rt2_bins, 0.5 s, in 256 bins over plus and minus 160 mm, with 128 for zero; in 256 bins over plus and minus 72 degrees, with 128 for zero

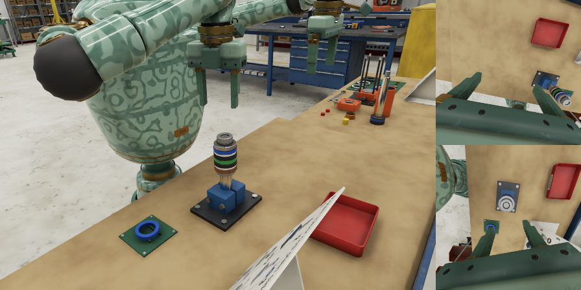R 394 -102 306, 0 0 -100, 94 33 0, 60. L 486 210 332, 0 0 -100, 0 -100 0, 110. Base. Camera 787 -565 510, -58 67 -46, 77 64 -4

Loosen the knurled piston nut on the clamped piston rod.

0 122 142 130 128 127 76 116 128 128 128 128 128 128 0 128 128 128
